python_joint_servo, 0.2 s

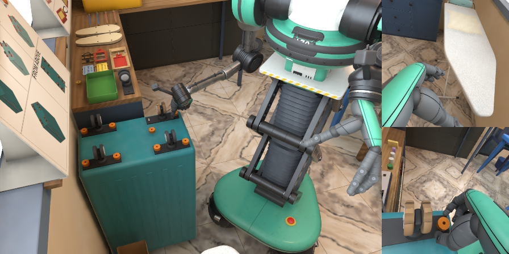R joints -17 3 17 110 -27 -111 140, 198 -435 729, 10 -24 -97, -92 -39 0, 20, tips 15 22 124, 15 71 125, 7 44 74, -10 41 66, -22 40 59. L joints 70 65 -57 135 -136 97 -34, 483 211 1109, 59 -40 -70, -36 -91 21, 96, tips 15 12 123, 21 -106 124, 4 -106 125, -13 -107 122, -28 -104 102. Torso joints 299. Base. Camera 944 232 1568, -58 -45 -68, -60 80 -2
right.servo_j([-0.294, 0.048, 0.300, 1.921, -0.464, -1.935, 2.443])
right.gripper.move(0.020)
right.move_thumb(0.015, 0.022, 0.124)
right.move_index(0.015, 0.071, 0.125)
right.move_middle(0.007, 0.044, 0.074)
right.move_ring(-0.010, 0.041, 0.066)
right.move_little(-0.022, 0.040, 0.059)
left.servo_j([1.223, 1.143, -1.001, 2.360, -2.377, 1.684, -0.600])
left.gripper.move(0.096)
left.move_thumb(0.015, 0.012, 0.123)
left.move_index(0.021, -0.106, 0.124)
left.move_middle(0.004, -0.106, 0.125)
left.move_ring(-0.013, -0.107, 0.122)
left.move_little(-0.028, -0.104, 0.102)
torso.move(0.299)
base.move(0.000, 0.000, 0.000)

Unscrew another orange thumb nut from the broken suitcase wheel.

right.servo_j([-0.295, 0.048, 0.301, 1.931, -0.465, -1.943, 2.439])
right.gripper.move(0.019)
right.move_thumb(0.015, 0.023, 0.124)
right.move_middle(0.006, 0.044, 0.075)
right.move_ring(-0.010, 0.041, 0.065)
right.move_little(-0.021, 0.040, 0.059)
